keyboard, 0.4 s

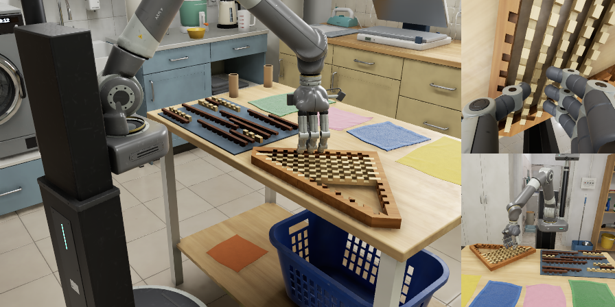R 217 529 1208, 2 100 -9, 9 -9 -99, 20, tips 0 -23 176, 30 20 177, 0 20 177, -30 20 178. Base. Camera 612, -1 42 91, 100 2 0

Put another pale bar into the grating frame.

> a77 w85 q21 x6 thumb 0 3 0 ring 0 -2 0
